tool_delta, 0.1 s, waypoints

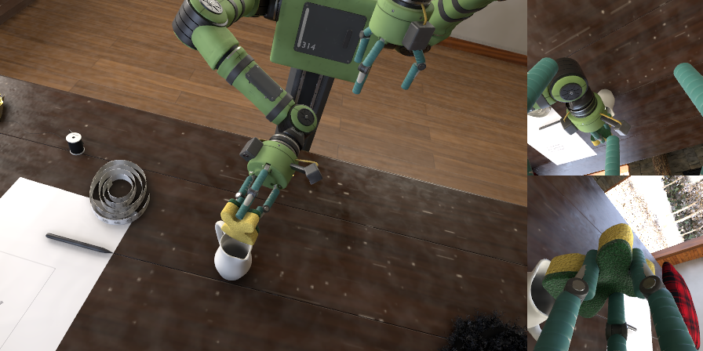R 48 544 382, -43 23 -87, -10 -97 -20, 29. L 253 366 576, 0 100 0, 98 0 -19, 102. Camera 730, 12 74 66, 99 -16 0

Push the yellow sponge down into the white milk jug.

R500469508484500500491 L500500500
